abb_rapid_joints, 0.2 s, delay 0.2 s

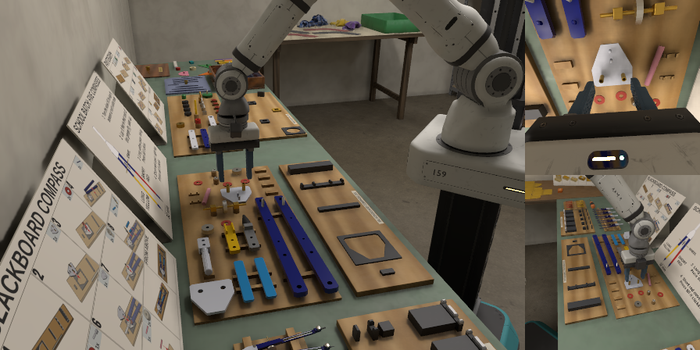R joints 53 43 98 0 39 81, 398 -453 48, 0 0 -100, 72 -69 0, 55. Torso joints 505. Base. Camera 1147 132 511, -74 -50 -44, -55 83 -1
MoveAbsJ [53.2,43.2,97.7,-0.1,38.8,80.6], vmax, fine, tool0;
g_MoveTo 55.2;
Set_torso [505.0];
Set_base [0.0,0.0,0.0];

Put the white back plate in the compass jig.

MoveAbsJ [53.0,45.8,97.6,-0.1,36.3,80.8], vmax, fine, tool0;
